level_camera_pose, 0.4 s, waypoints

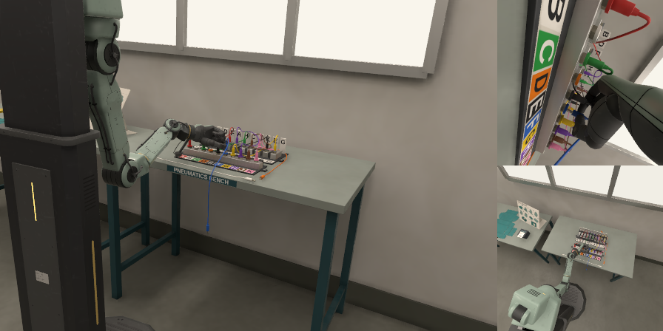R -62 461 1693, 95 27 -18, 19 -3 98, 0, tips 21 42 130, 24 66 133, 8 54 76, -13 52 67. Base. Camera 1400, 2 31 95, 100 -7 0
R485615673595527482519497598000t500500500i500500500m500500500r500500500 B500500500

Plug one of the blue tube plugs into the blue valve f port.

R484616673595526482519497598000t504521488i505480486
